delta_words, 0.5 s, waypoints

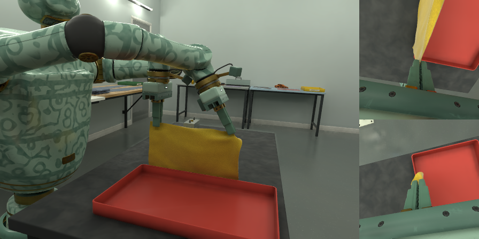R 145 161 684, 48 86 -18, -32 -2 -95, 2. L -61 167 764, -1 100 1, -33 0 -94, 2. Base. Camera 347, 1 20 98, 100 -4 0

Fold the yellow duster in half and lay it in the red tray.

R near 1 tipaway 0 open 3 L near 1 tipaway 0 close 1 B500500500
